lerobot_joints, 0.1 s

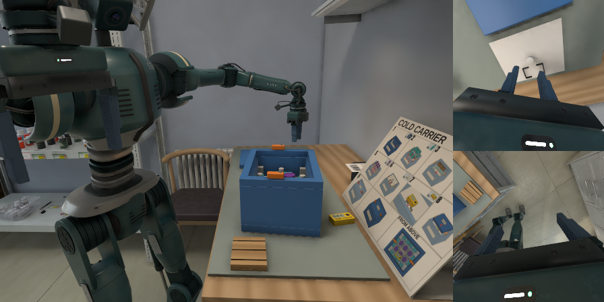R joints -26 113 47 116 -63 97 -138, 354 -325 350, 0 0 -100, 0 -100 0, 110. L joints 81 87 -95 69 -85 77 -25, 356 649 116, 0 -1 -100, 10 100 -1, 39. Torso joints 483. Base. Camera 676 -506 445, -48 82 -31, 87 49 -5
{"right_j1.pos": -25.8, "right_j2.pos": 112.8, "right_j3.pos": 46.8, "right_j4.pos": 116.2, "right_j5.pos": -63.1, "right_j6.pos": 97.0, "right_j7.pos": -138.4, "right_grip.pos": 100, "left_j1.pos": 81.1, "left_j2.pos": 86.9, "left_j3.pos": -95.0, "left_j4.pos": 68.5, "left_j5.pos": -84.7, "left_j6.pos": 77.1, "left_j7.pos": -24.5, "left_grip.pos": 35, "t1.pos": 483.0, "forward.pos": 0.0, "left.pos": 0.0, "turn_left.pos": 0.0}

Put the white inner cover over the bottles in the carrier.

{"right_j1.pos": -25.8, "right_j2.pos": 112.7, "right_j3.pos": 46.8, "right_j4.pos": 116.2, "right_j5.pos": -63.1, "right_j6.pos": 97.0, "right_j7.pos": -138.5, "right_grip.pos": 100, "left_j1.pos": 77.6, "left_j2.pos": 85.3, "left_j3.pos": -96.7, "left_j4.pos": 66.2, "left_j5.pos": -83.0, "left_j6.pos": 72.2, "left_j7.pos": -25.2, "left_grip.pos": 35, "t1.pos": 483.0, "forward.pos": -0.2, "left.pos": 0.1, "turn_left.pos": 0.0}
